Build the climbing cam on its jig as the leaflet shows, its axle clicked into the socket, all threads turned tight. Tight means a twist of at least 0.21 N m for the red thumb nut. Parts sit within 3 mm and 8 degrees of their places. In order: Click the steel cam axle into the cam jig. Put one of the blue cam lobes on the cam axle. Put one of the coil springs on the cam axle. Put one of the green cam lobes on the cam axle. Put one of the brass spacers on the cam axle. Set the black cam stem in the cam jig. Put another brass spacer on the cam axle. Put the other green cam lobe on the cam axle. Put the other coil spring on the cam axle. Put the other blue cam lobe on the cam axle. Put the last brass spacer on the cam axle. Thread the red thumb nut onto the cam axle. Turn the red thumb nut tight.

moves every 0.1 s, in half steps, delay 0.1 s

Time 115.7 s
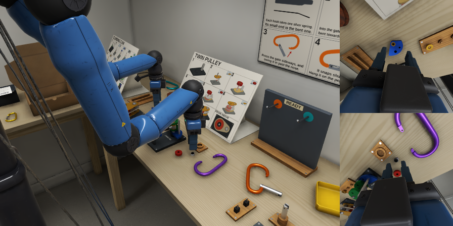C530 R513653451500600499507499400027e462599390 L477653543500600500492500400055e417587491

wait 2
R500514500
R500530500
R500536500
R500534500
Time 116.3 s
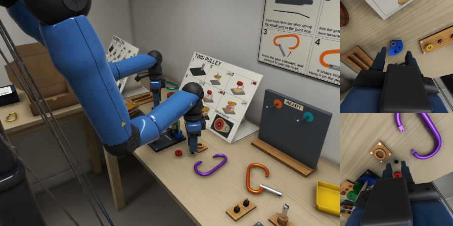C530 R513657451500600499507499400027e462599391 L477653543500600500492500400055e417587491

R500526500
R500516500
R500510500
R500506500502500501481
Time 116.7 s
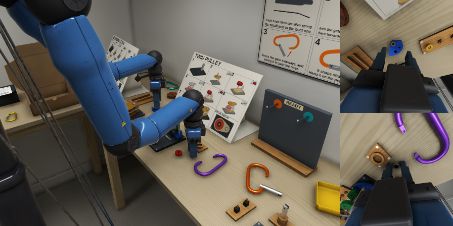C530 R514663451500600499507499400027e462599391 L477653543500600500492500400055e417587491

hold
hold
hold
hold
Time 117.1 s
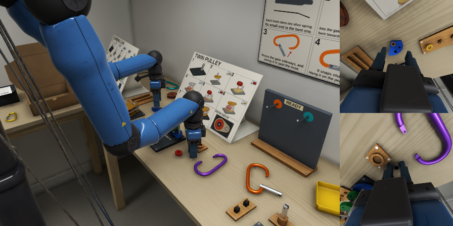C530 R514664451500600500507500400016e462599391 L477653543500600500492500400055e417587491

hold
R498496499
R499484497
R501466498
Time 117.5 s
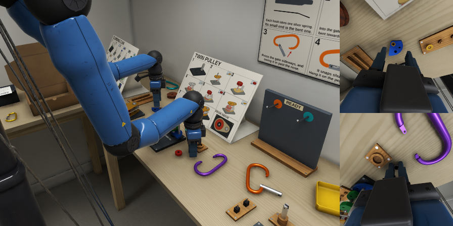C530 R514663451500600500507500400014e462599390 L477653543500600500492500400055e417587491

R500440500
R497418501498502499500
R495404509498510499500
R489402519500520500500
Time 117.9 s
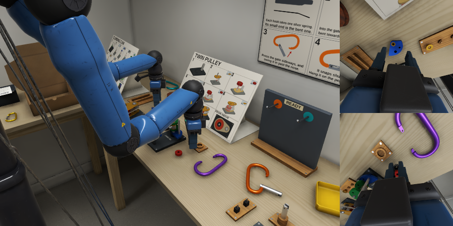C530 R513651451500600500506500400014e461599390 L477653543500600500492500400055e417587491

R477424538499538502500
R468452556499554502500
R463476565500562500500
R462492567502564501500
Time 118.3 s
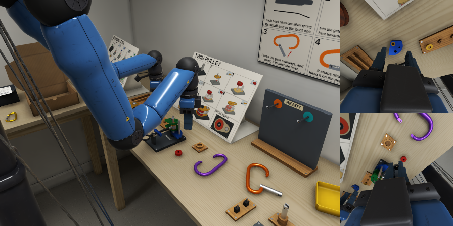C530 R509634459500600500479500402014e464597397 L477653543500600500492500400055e417587491

R463498565502564501500
R463498563502562501500
R466500556502556501500
R472500545502546501500
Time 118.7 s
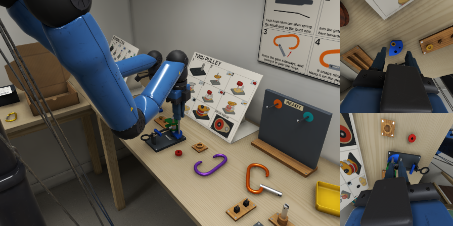C530 R501633474500600500436500424014e464594405 L477653543500600500492500400055e417587491

R482498530500532500500
R489498517500518500500
R494500511502510501500
R496500505502506501500
